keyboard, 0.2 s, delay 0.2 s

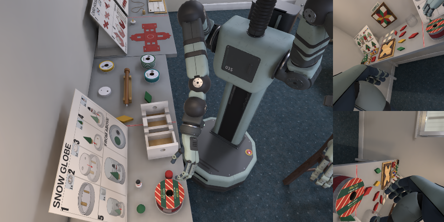R 36 666 311, -58 76 -31, 41 -6 -91, 47, tips 13 10 104, 18 70 105, 3 70 105, -10 71 102. L 404 549 266, 0 100 0, 63 0 78, 81, tips 13 10 103, 18 -89 104, 3 -89 105, -11 -90 102. Base. Camera 839, 0 77 63, 100 0 0

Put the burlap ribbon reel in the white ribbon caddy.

R> d1 f23 s14 q5 j4
